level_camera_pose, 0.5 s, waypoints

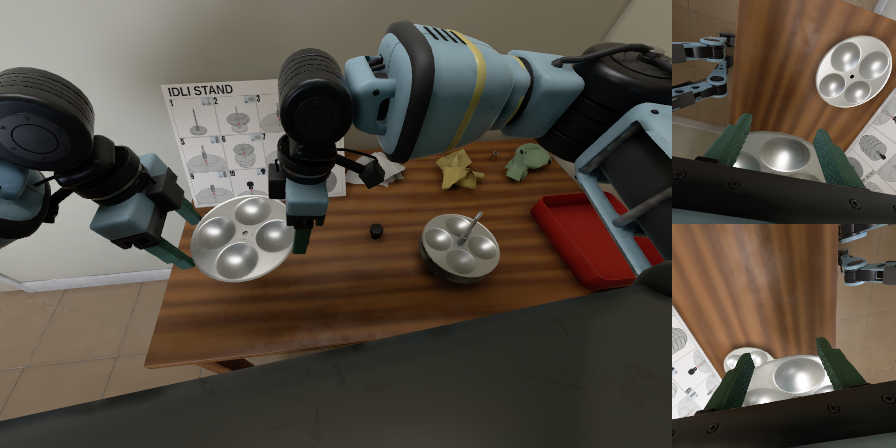R -60 340 248, -19 98 -2, 14 0 -99, 71. L -226 339 223, 18 98 3, -15 0 99, 71. Base. Camera 562, 0 80 60, 100 0 0
R485585312481598498514500401071 L443585306518598503485500599071 B500500500

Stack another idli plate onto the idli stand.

R483585311478598497514500401069 L446585306521598504484499599070 B506433426
